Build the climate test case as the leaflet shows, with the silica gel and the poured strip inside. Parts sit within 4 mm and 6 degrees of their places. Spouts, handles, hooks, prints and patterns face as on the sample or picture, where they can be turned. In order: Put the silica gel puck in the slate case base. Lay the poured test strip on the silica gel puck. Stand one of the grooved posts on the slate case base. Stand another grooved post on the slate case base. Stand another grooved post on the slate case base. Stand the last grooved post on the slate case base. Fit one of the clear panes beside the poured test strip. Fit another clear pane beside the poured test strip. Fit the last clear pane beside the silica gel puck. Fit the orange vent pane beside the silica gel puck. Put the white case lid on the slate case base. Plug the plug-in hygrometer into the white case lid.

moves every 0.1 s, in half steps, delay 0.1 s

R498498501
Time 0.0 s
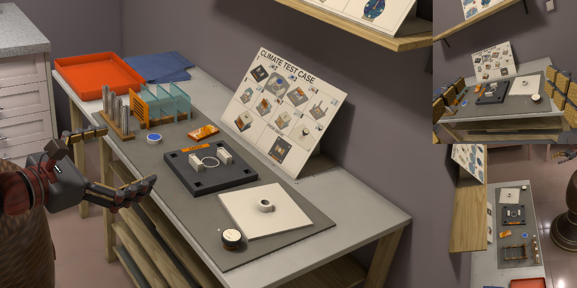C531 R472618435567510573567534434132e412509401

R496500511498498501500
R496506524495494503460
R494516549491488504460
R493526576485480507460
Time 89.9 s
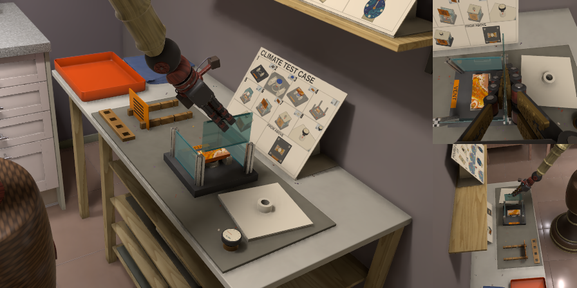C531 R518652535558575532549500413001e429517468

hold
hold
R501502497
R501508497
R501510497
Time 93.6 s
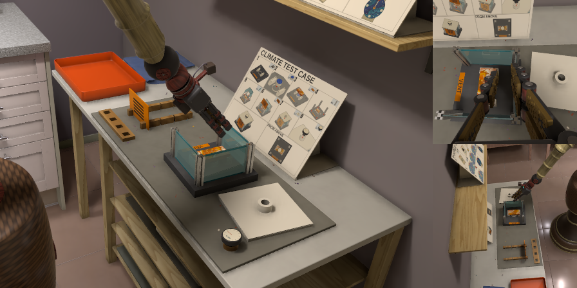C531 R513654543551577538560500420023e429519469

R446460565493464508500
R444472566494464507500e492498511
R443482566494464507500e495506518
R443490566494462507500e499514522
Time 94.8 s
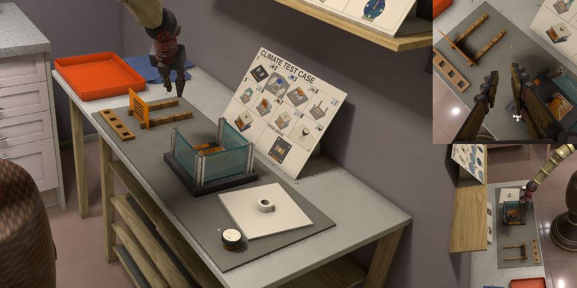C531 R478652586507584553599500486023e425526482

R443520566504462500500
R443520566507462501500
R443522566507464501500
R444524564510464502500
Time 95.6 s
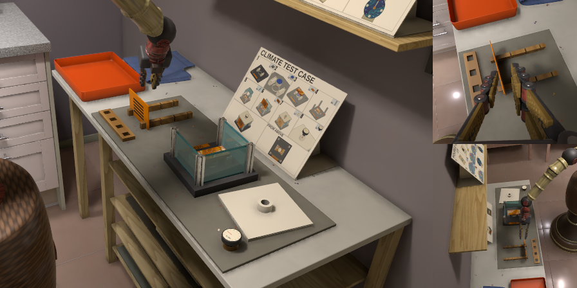C531 R455662615476579557592501538023e428546500

R458530546509472505500
R468528535508478503500
R479526521505488502500
R486520509503494501500
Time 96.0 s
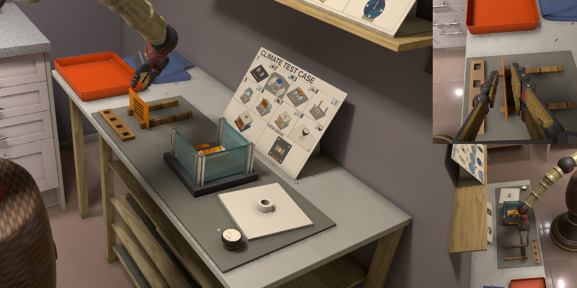C531 R448669623465576556585501552023e430556507

R494508501
R498502496
Re504528503
hold
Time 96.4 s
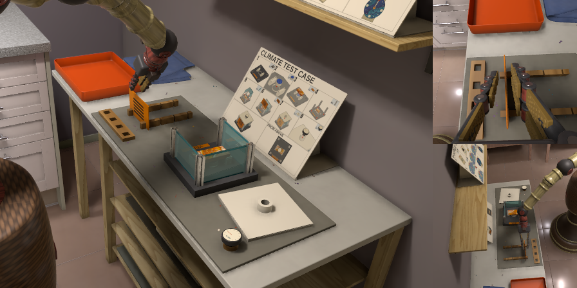C531 R447671624464575555585501553023e430559508

hold
R504506494
R507520492501500502500
R505540491
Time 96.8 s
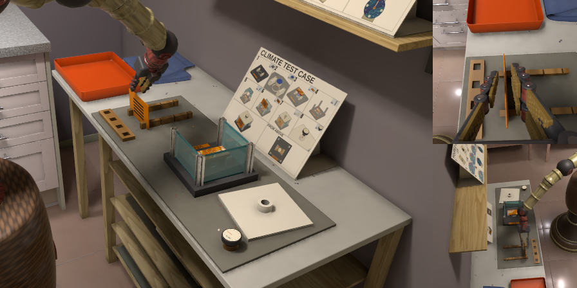C531 R448673623464575556585501553023e431561508

R502550495
R498546496500500500500
R498530496500500500477
R498512496
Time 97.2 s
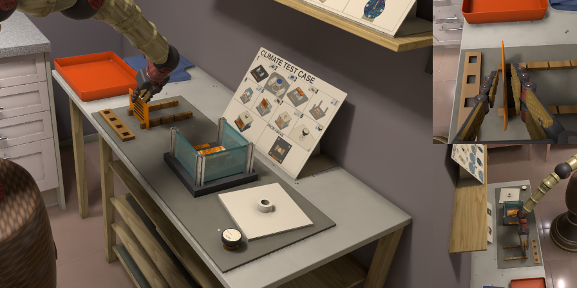C531 R448682623463575555584502554023e432566510

R498502496
hold
hold
hold
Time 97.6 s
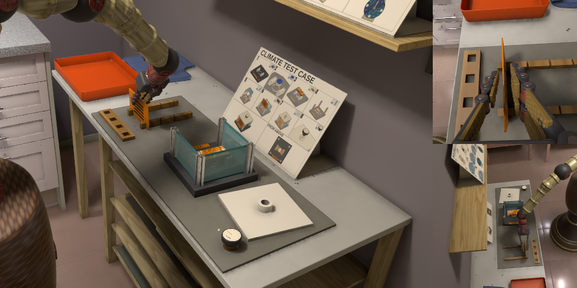C531 R448684623464575555585501553014e432568510

hold
hold
hold
hold
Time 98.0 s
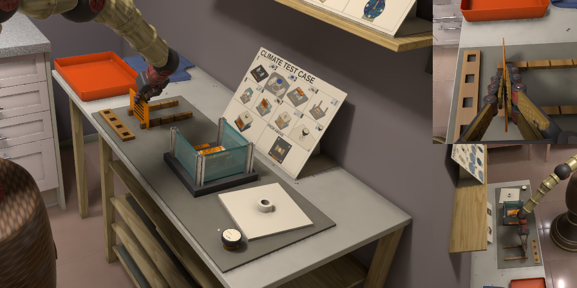C531 R448684623464575555584501554002e432568510

hold
hold
R498494496
hold
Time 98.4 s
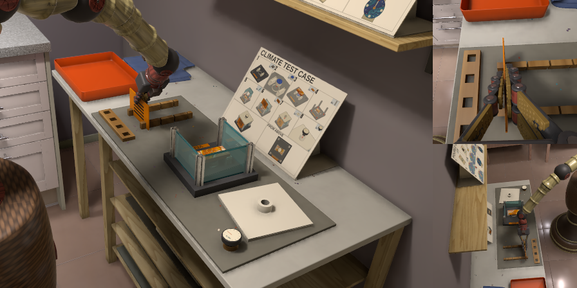C531 R448684623464575555584501554001e432568510

hold
Re499516503
hold
hold
R498488496500500500500
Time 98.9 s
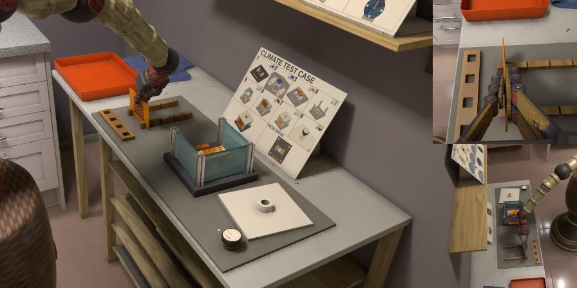C531 R448684623464575555584501554001e432568510

R498478496
R498464496
R499452494
R506428489500506500500
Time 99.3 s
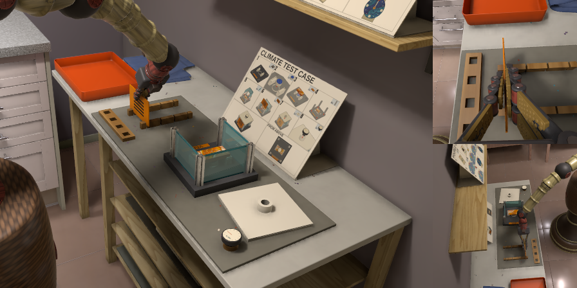C531 R448678623464575556584501554001e431564508

R514412482500512500500
R525408473500522500500
R534422464498530501500
R541438459498536501500
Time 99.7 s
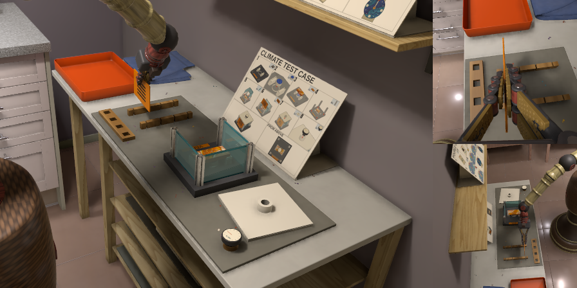C531 R453661618473575560592501540001e428548500

R541454459500536500500
R539464460500536500500
R539470460499536498500
R541472459499536498500
